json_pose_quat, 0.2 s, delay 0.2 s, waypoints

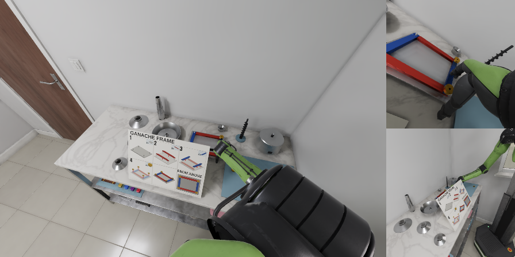R 416 -487 38, -1 0 -100, 56 -83 -1, 96, tips 15 -11 123, 23 103 125, 6 101 125, -10 41 66. Base. Head -38 48. Camera 112 -49 837, 53 -41 -74, -62 -79 0
{"arm": {"position": [0.416, -0.487, 0.038], "rotation": [0.002, -0.956, -0.295, 0.003], "gripper": 0.096, "thumb": [0.015, -0.011, 0.123], "index": [0.023, 0.103, 0.125], "middle": [0.006, 0.101, 0.125], "ring": [-0.010, 0.041, 0.066]}, "base": [0.000, 0.000, 0.000], "head": [-0.663, 0.839]}

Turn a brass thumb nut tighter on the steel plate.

{"arm": {"position": [0.416, -0.487, 0.039], "rotation": [0.001, -0.956, -0.292, 0.002], "gripper": 0.071, "thumb": [0.015, 0.006, 0.125], "index": [0.023, 0.092, 0.125], "middle": [0.006, 0.092, 0.125]}}
